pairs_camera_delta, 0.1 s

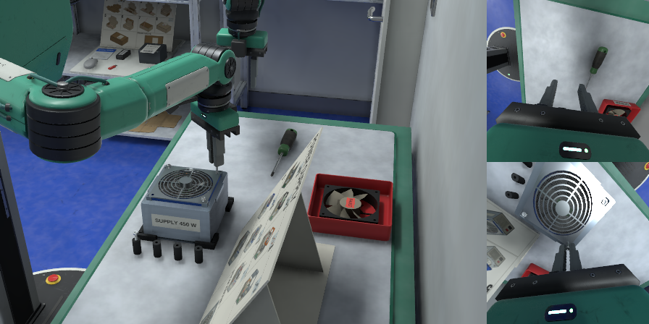R -56 -7 1285, 2 86 52, -57 -42 71, 8. L -2 -193 1478, 0 86 51, 98 11 -19, 42. Base. Camera 795, 0 -86 -52

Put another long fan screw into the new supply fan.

R: position x=+0 y=+5 z=+3 grip=-8 | L: position x=+0 y=+0 z=+0 rotation rx=+0.1 ry=+0.0 rz=+0.0 | base forward=+0 left=+0 turn_left=+0.0
